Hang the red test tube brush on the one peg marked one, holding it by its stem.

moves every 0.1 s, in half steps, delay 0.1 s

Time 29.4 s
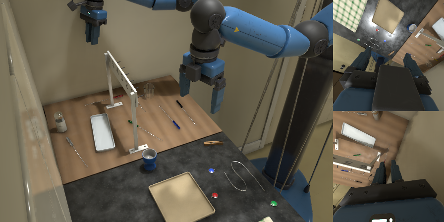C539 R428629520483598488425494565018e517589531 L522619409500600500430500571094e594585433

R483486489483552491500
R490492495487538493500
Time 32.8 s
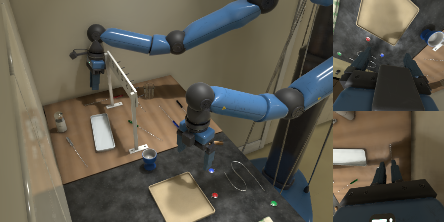C539 R424682517485597482454509588018e512634532 L522674409500600500430500571094e594638434

R500542500e500544500 L500542500e500542500
R500540500e500544500 L500540500e500542500
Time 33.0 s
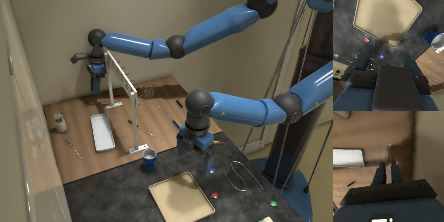C539 R424686517485597482454509588018e512639532 L522679409500600500430500571094e594643434

R502534500e500544500 L502534500e500540500
R502524500e500536500 L502526500e498534500
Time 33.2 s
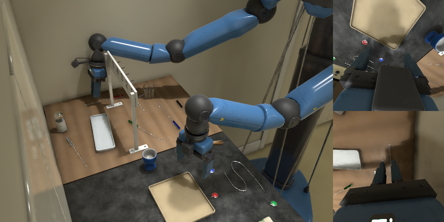C539 R424691517485597482454509588018e512643532 L522683409500600500430500571094e594647434

R500516500e500522500 L500516500e498520500
R500508500 L500508500
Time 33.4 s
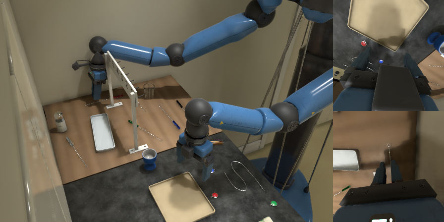C539 R424693517485597482454509588018e512648532 L522686409500600500430500571094e594651433

hold
hold
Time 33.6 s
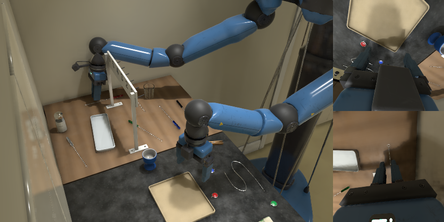C539 R424694517485597482454509588018e512649532 L522686409500600500430500571094e593652433

hold
R500502500500502500494
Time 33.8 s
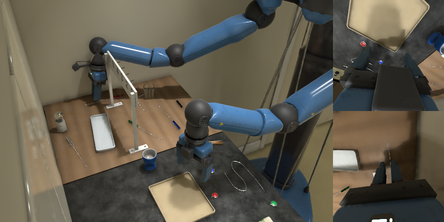C539 R424694517485597482454509588018e512648532 L522686409500600500430500571094e594652433

R498506502
R496510502498502500500
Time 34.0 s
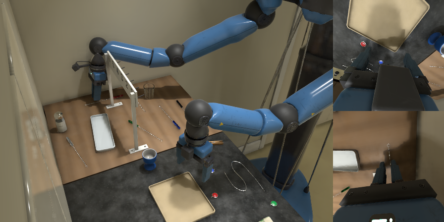C539 R424694517485597482455509589018e512648532 L522686409500600500430500571094e594652433

R496510502
R496508502
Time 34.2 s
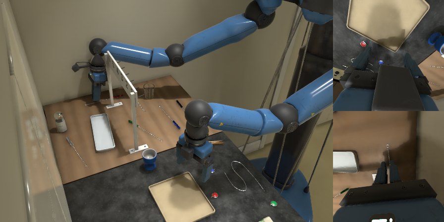C539 R423695518485597482455510589012e511648532 L522686409500600500430500571094e594652433

R496508502500502502500
R496510502
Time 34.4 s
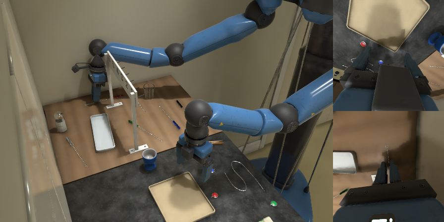C539 R423696518485597482456510589012e511648532 L522686409500600500430500571094e594652433

R500512500
R500510500
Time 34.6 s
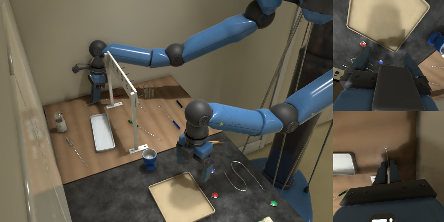C539 R423698518484597482456510589012e511648532 L522686409500600500430500571094e594652433

R500510500
R500510500
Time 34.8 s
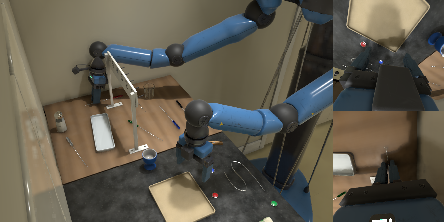C539 R423699518484597482456510589012e511648532 L522686409500600500430500571094e594652433

R500500500
hold
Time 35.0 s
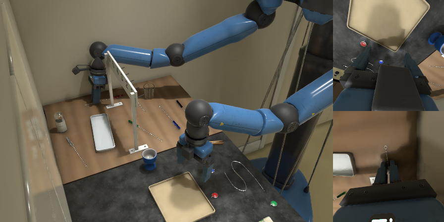C539 R423699518484597482456509589012e511648532 L522686409500600500430500571094e594652433

hold
hold
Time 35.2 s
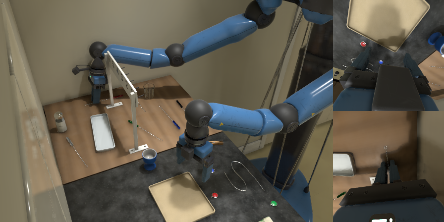C539 R423699518484597482456510589012e511648532 L522687409500600500430500571094e594652433

hold
hold
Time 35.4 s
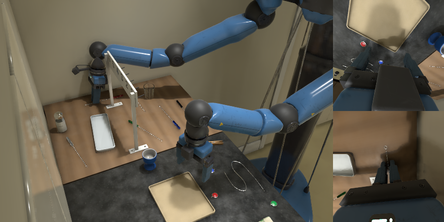C539 R423699518484597482456509589012e511648532 L522687409500600500430500571094e594652433

R500500502
R500500502500500500488
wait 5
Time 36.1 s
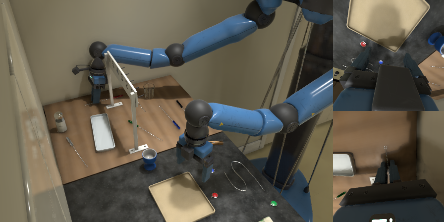C539 R422699518484597482456510589012e511648532 L522686409500600500430500571094e594652433

hold
hold
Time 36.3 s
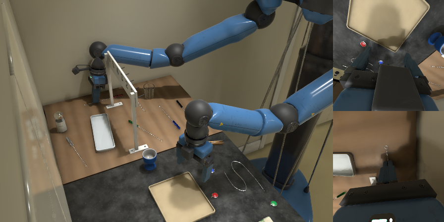C539 R422699518484597482456510589001e511648532 L522687409500600500430500571094e594652433

hold
R500494500
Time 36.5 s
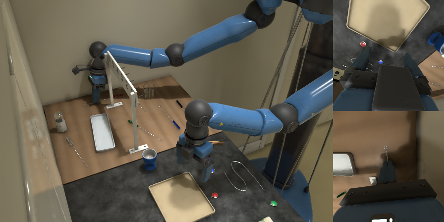C539 R422699518484597482456510589000e511648532 L522687409500600500430500571094e594652433

R500484500
R500472500
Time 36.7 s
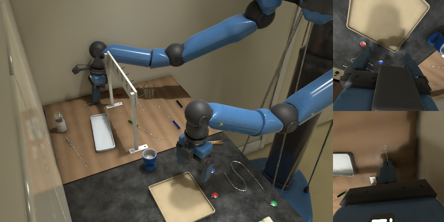C539 R423698518484597482456510589000e511648532 L522687409500600500430500571094e594652433

R502466500
R502476500
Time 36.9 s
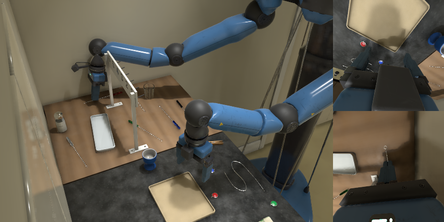C539 R422695518484597482456509589000e511648532 L522687409500600500430500571094e594652433

hold
hold
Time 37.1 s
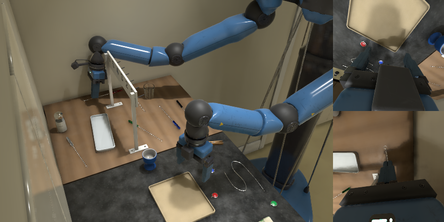C539 R423693518484597482456509589000e511647532 L522686409500600500430500571094e594652433

hold
R509494511502502504500
R518486525507502508500
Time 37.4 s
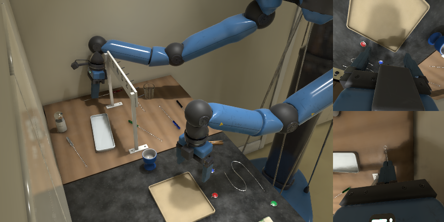C539 R423693518484597482456510589000e511647532 L522687409500600500430500571094e594652433

R532480534507502514500
R547472539507502520500
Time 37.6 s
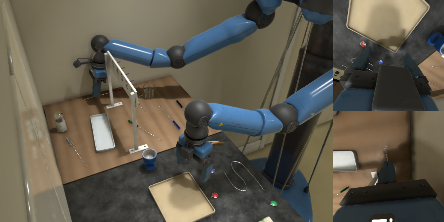C539 R424692521481597484457506590000e514652533 L522687409500600500430500571094e594652433

R559466536506498524500
R566460530504492528500
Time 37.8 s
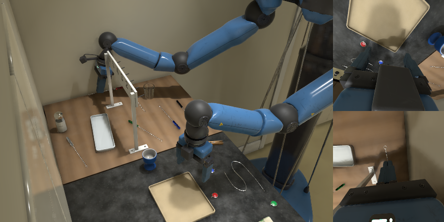C539 R429688525474596487457500590000e519661534 L522687409500600500430500571094e594652433

R568458522504488530500
R565456510504484532500
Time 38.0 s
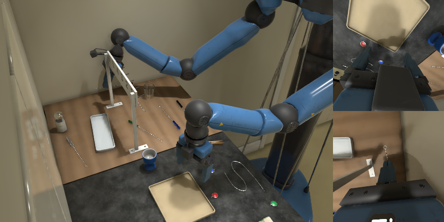C539 R436684528464592488455494589000e527669536 L522687409500600500430500571094e594652433

R560456500504482530500
R558458494506480530500
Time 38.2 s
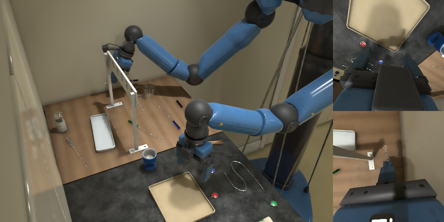C539 R444679530453587487451487586000e534676536 L522686409500600500430500571094e594652433

R553460486508478530500
R551462481510478529500
